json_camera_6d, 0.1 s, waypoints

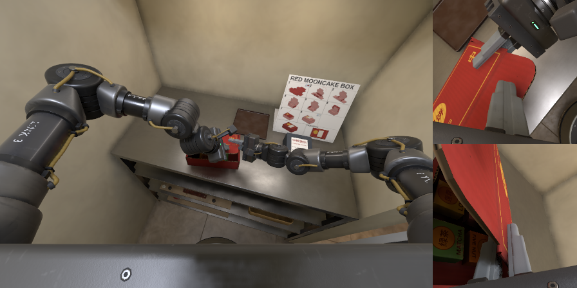R 67 -8 756, -79 -25 56, 2 -93 -38, 8. L 37 15 651, 43 11 89, 21 95 -22, 0. Base. Head 0 54. Camera 1589, 0 -58 -81
{"right": {"position": [0.067, -0.008, 0.756], "rotation": [-0.612, 0.287, -0.737, 0.022, -0.925, -0.378], "gripper": 0.008}, "left": {"position": [0.037, 0.015, 0.651], "rotation": [0.876, -0.284, -0.390, 0.210, 0.952, -0.223], "gripper": 0.000}, "base": [0.000, 0.000, 0.000], "head": [-0.001, 0.950]}

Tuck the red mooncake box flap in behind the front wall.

{"right": {"position": [0.067, -0.007, 0.757], "rotation": [-0.609, 0.287, -0.740, 0.031, -0.923, -0.384], "gripper": 0.000}, "left": {"position": [0.037, 0.056, 0.680], "rotation": [0.877, -0.288, -0.385, 0.191, 0.943, -0.271], "gripper": 0.000}, "base": [0.000, 0.000, 0.000], "head": [0.002, 0.949]}
